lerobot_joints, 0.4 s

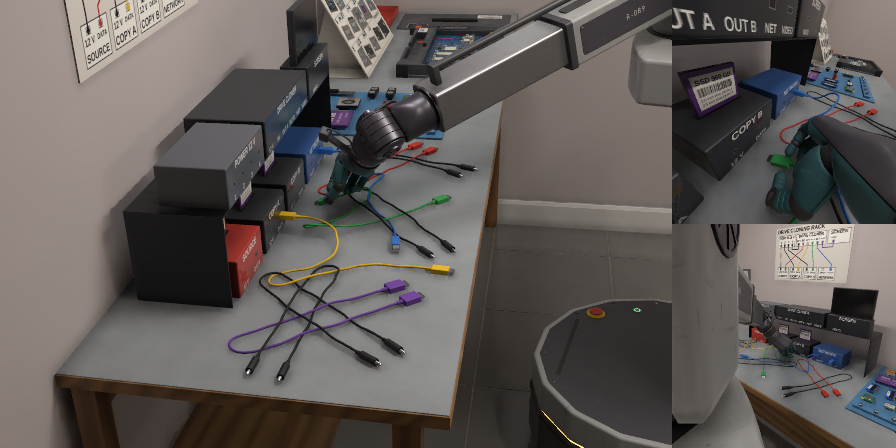R joints -51 74 262 -45 -77 144, 641 494 23, 45 20 -87, 33 -94 -4, 9, tips 17 28 104, 18 68 105, 6 36 86, -9 32 79, -19 32 71. Torso joints 697. Base. Camera -48 1918 777, 38 -80 -46, -91 -41 -4
{"j1.pos": -50.7, "j2.pos": 74.3, "j3.pos": 261.6, "j4.pos": -45.1, "j5.pos": -76.6, "j6.pos": 143.7, "grip.pos": 10, "thumb_x.pos": 17.3, "thumb_y.pos": 27.8, "thumb_z.pos": 104.3, "index_x.pos": 17.7, "index_y.pos": 67.6, "index_z.pos": 105.3, "middle_x.pos": 6.2, "middle_y.pos": 36.2, "middle_z.pos": 86.3, "ring_x.pos": -8.7, "ring_y.pos": 31.7, "ring_z.pos": 78.5, "little_x.pos": -18.9, "little_y.pos": 32.2, "little_z.pos": 71.2, "t1.pos": 696.5, "forward.pos": 0.0, "left.pos": 0.0, "turn_left.pos": 0.0}

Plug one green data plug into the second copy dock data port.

{"j1.pos": -50.1, "j2.pos": 74.4, "j3.pos": 264.6, "j4.pos": -44.2, "j5.pos": -77.1, "j6.pos": 143.2, "grip.pos": 10, "thumb_x.pos": 17.0, "thumb_y.pos": 27.3, "thumb_z.pos": 104.0, "index_x.pos": 17.6, "index_y.pos": 67.2, "index_z.pos": 105.2, "middle_x.pos": 6.2, "middle_y.pos": 36.4, "middle_z.pos": 86.6, "ring_x.pos": -8.8, "ring_y.pos": 31.5, "ring_z.pos": 78.2, "little_x.pos": -18.2, "little_y.pos": 32.2, "little_z.pos": 70.9, "t1.pos": 696.6, "forward.pos": 0.0, "left.pos": 0.0, "turn_left.pos": 0.0}
